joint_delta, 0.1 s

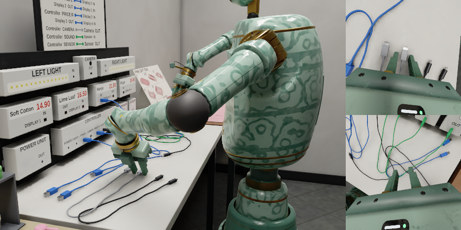R joints 33 105 -48 139 84 -42 28, 367 -343 157, 45 26 -85, 51 -86 1, 28. L joints 63 52 -81 99 115 -73 -47, 419 178 15, -14 -48 -87, -96 27 1, 28. Torso joints 333. Base. Camera 198 1179 425, 11 -97 -22, -99 -11 0

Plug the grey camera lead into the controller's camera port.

L500499500499500500500472 B500500500
